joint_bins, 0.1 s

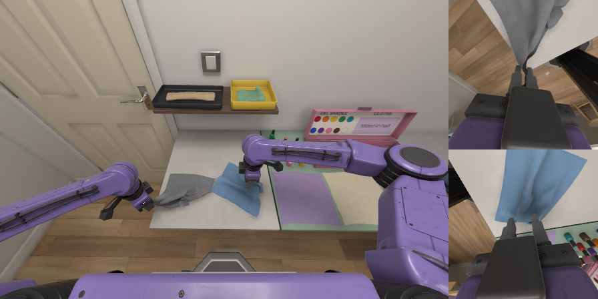R joints 93 40 78 115 -63 -96 16, 426 -100 123, 1 -1 -100, 100 -2 1, 36. L joints 96 87 68 139 -73 -95 38, 333 290 101, -1 -1 -100, -68 -73 1, 11. Torso joints 747. Base. Head 0 50. Camera 127 0 679, 64 0 -77, 0 -100 0

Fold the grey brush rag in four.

128 128 128 128 128 128 128 97 128 128 128 128 128 128 128 21 128 128 128 128 128 128
